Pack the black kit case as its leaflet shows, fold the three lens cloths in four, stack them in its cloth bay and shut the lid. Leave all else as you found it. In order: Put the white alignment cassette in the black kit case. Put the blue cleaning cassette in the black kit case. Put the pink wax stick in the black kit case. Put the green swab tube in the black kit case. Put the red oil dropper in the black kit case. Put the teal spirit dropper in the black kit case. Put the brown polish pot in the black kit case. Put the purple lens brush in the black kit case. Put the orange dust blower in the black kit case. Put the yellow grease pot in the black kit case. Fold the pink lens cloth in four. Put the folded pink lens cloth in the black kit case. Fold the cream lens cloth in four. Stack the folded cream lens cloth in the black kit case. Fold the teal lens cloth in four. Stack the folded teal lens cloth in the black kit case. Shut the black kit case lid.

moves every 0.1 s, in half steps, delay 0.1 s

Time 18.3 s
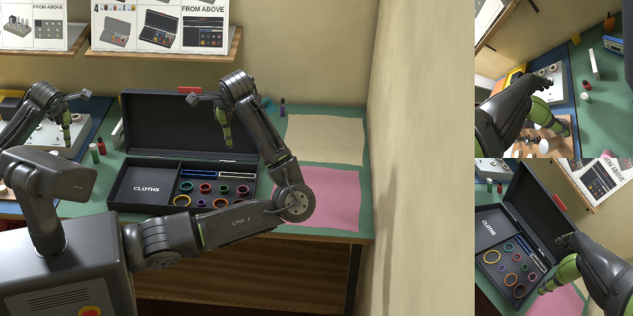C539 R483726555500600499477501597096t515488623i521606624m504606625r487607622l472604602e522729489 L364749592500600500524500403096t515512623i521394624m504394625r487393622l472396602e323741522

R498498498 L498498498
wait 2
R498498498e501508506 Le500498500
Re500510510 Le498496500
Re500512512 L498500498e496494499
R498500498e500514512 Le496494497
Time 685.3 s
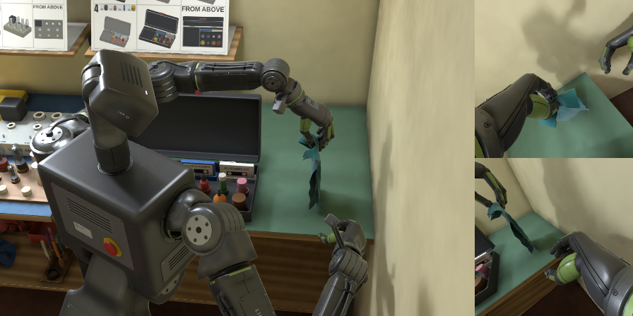C539 R546763496454557568583500556032t515523624i521571625m504571625r487571621l472573609e511743383 L541730544501600500401501513000t516457622i522442625m505443625r488448622l472445609e443691562

hold
L494494499
L490490500
L486484502502500500500
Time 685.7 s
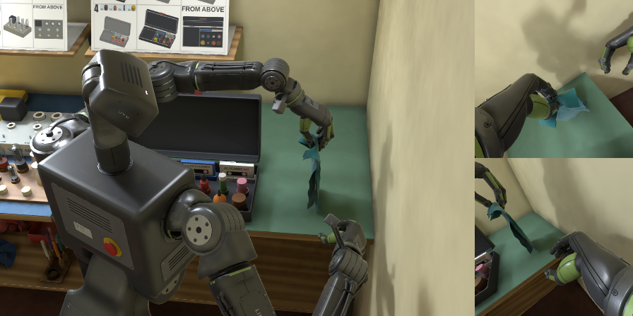C539 R546763496454557568583500556032t515523624i521571625m504571625r487571621l472573609e511743383 L541730544501600500401501513000t516457622i522442625m505443625r488448622l472445609e443691562

L480478501
L473470502
L469464503
L463460504
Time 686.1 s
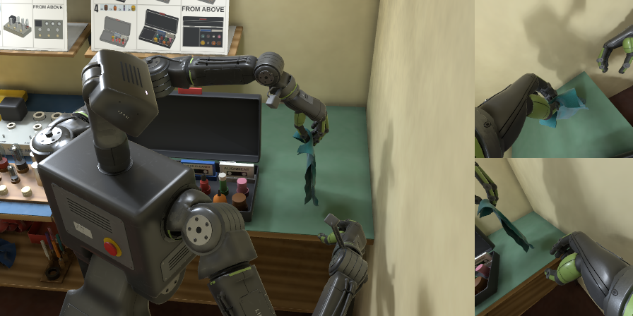C539 R546763496454557568583500556032t515523624i521571625m504571625r487571621l472573609e511743383 L536725545500600501401500513000t516457622i522442625m505443625r488448622l472445609e440688564

L455460503
L449462504
L446464506500502502500
L440470507
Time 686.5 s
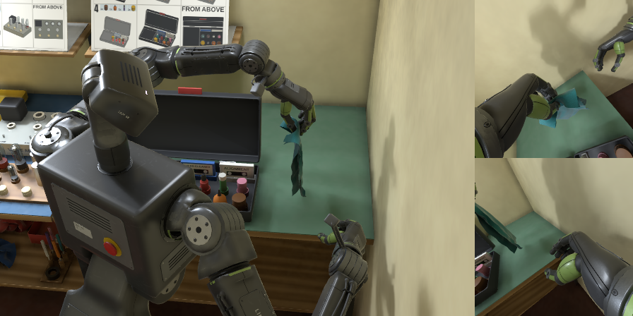C539 R546763496454557568583500556032t515523624i521571625m504571625r487571621l472573609e511743383 L527717546501600501401500513000t516457622i522442625m505443625r488448622l472445609e432684569

L436474506
L432478505e446486524
L430482507e442488523
L428488509e438494523
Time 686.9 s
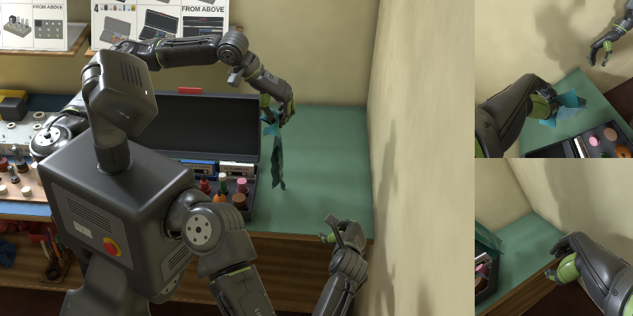C539 R546763496454557568583500556032t515523624i521571625m504571625r487571621l472573609e511743383 L514712547500600501401500514000t516457622i522442625m505443625r488448622l472445609e422682574

L426490508
L424494508
R498498500 L421496510
L420496510
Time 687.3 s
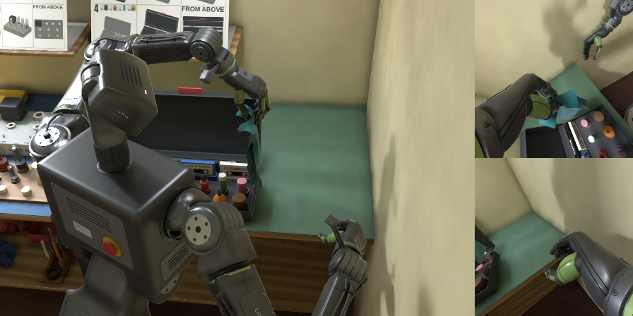C539 R546763496454557568583500556032t515523624i521571625m504571625r487571621l472573609e511743383 L498711549500600501401500514000t516457622i522442625m505443625r488448622l472445609e408682579

L420496510
L420498508
L421498510e423504502
L421498510
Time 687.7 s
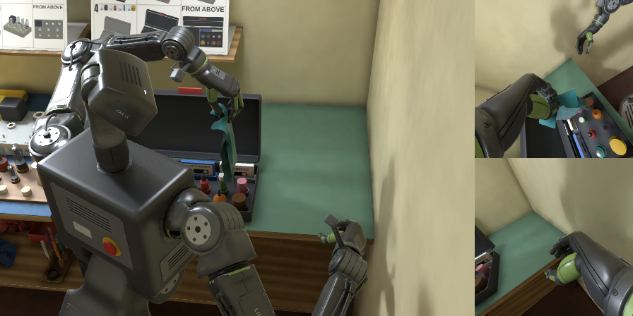C539 R546763496454557568583500556032t515523624i521571625m504571625r487571621l472573609e511743383 L481711551500600501401500514000t516457622i522442625m505443625r488448622l472445609e392684582

L421498510
L420498510
L420498510
L421498510
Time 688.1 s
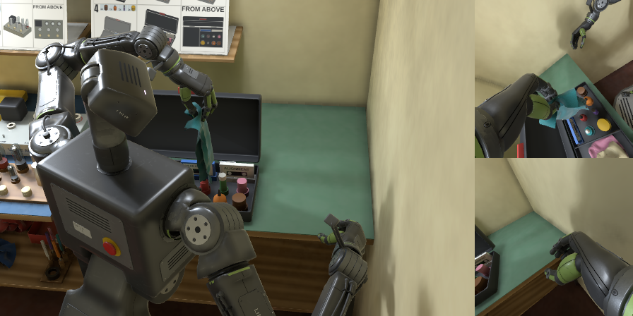C539 R546763496454557568583500556032t515523624i521571625m504571625r487571621l472573609e511743383 L464710554500600501401500514000t516457622i522442625m505443625r488448622l472445609e375686580

L421500510
L421500510
L421498510
L423498510
